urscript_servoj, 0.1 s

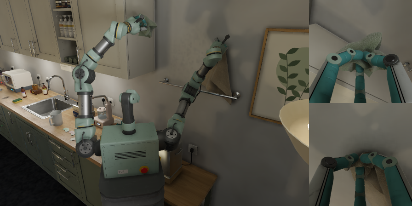R joints 116 28 15 86 128 124 -99, 409 -610 1047, 85 -52 11, -16 -43 -89, 6, tips 0 -13 145, 9 3 142, -10 4 143. L joints 155 4 -75 52 -106 61 -97, 412 -122 1183, 76 -64 10, -53 -71 -47, 5, tips 0 10 144, 8 3 141, -11 -8 144. Torso joints 511. Camera -876 -8 1241, 91 -12 -40, -14 -99 -1
servoj([2.0255, 0.4953, 0.2690, 1.4931, 2.2363, 2.1654, -1.7277]) # right
rq_move(244) # right
set_thumb([0.000, -0.013, 0.145]) # right
set_index([0.009, 0.003, 0.142]) # right
set_middle([-0.010, 0.004, 0.143]) # right
servoj([2.7091, 0.0631, -1.3172, 0.9052, -1.8549, 1.0700, -1.6898]) # left
rq_move(247) # left
set_thumb([0.000, 0.010, 0.144]) # left
set_index([0.008, 0.003, 0.141]) # left
set_middle([-0.011, -0.008, 0.144]) # left
set_torso([0.511])

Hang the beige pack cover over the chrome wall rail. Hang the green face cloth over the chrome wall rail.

servoj([1.8530, 0.5632, 0.2683, 1.6781, 2.1750, 2.3557, -1.8203]) # right
rq_move(239) # right
set_thumb([0.000, 0.007, 0.133]) # right
set_index([-0.012, -0.007, 0.127]) # right
set_middle([0.014, -0.008, 0.126]) # right
servoj([2.7074, 0.0608, -1.3165, 0.9025, -1.8548, 1.0673, -1.6911]) # left
rq_move(237) # left
set_thumb([0.000, -0.008, 0.133]) # left
set_index([-0.014, 0.008, 0.127]) # left
set_middle([0.014, 0.007, 0.126]) # left
